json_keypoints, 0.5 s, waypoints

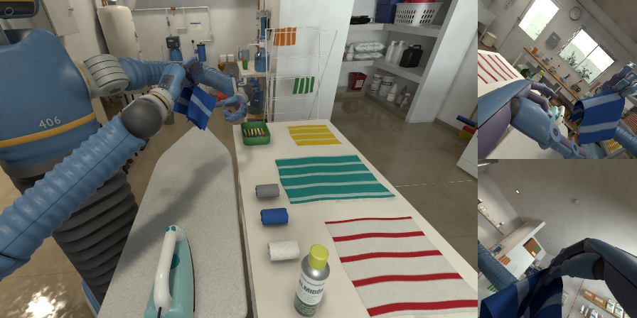R 448 327 1319, -27 89 -38, -11 36 93, 1, tips 18 32 144, 23 49 142, 6 48 141, -10 80 137. L 458 408 1205, -14 -99 -4, -99 14 3, 76, tips 15 21 141, 15 -104 142, 6 -34 81, -9 -31 70. Camera 1014 -113 1514, -55 62 -55, 76 65 -3
{"right": {"points": [480.4, 220.3, 1364.3, 449.3, 322.8, 1309.3, 446.9, 330.5, 1329.2], "thumb": [17.6, 32.2, 143.9], "index": [23.0, 49.2, 141.7], "middle": [6.0, 48.1, 140.8], "ring": [-10.3, 80.3, 137.3]}, "left": {"points": [474.6, 526.4, 1209.4, 410.4, 414.3, 1206.3, 505.0, 401.0, 1203.0], "thumb": [15.3, 21.4, 140.5], "index": [15.1, -104.5, 142.2], "middle": [6.3, -33.8, 80.7], "ring": [-8.5, -31.0, 70.4]}}

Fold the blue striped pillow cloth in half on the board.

{"right": {"points": [476.9, 252.0, 1397.1, 451.2, 333.1, 1311.9, 447.5, 345.7, 1327.4], "thumb": [18.1, 36.0, 143.5], "index": [22.2, 46.8, 140.2], "middle": [5.9, 46.1, 139.8], "ring": [-10.3, 80.0, 137.3]}, "left": {"points": [474.6, 526.3, 1209.4, 410.4, 414.3, 1206.3, 505.0, 400.9, 1203.0], "thumb": [15.4, 21.5, 140.5], "index": [15.2, -104.5, 142.2], "middle": [6.3, -33.8, 80.8], "ring": [-8.6, -31.8, 69.7]}}
